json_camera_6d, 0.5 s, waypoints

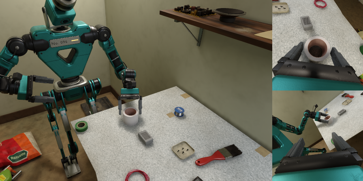R -379 -2 848, 84 10 54, 26 80 -55, 94. L -30 113 992, 3 97 -26, -100 2 -5, 94. Camera 694, 1 -83 -55
{"right": {"position": [-0.379, -0.002, 0.848], "rotation": [0.480, -0.595, -0.645, 0.255, 0.798, -0.546], "gripper": 0.094}, "left": {"position": [-0.030, 0.113, 0.992], "rotation": [0.044, -0.260, -0.965, -0.999, 0.018, -0.050], "gripper": 0.094}}

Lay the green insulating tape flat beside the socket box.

{"right": {"position": [-0.341, 0.073, 0.897], "rotation": [0.578, -0.587, -0.567, -0.045, 0.671, -0.740], "gripper": 0.094}, "left": {"position": [-0.032, 0.017, 0.997], "rotation": [0.043, -0.260, -0.965, -0.999, 0.019, -0.050], "gripper": 0.094}}
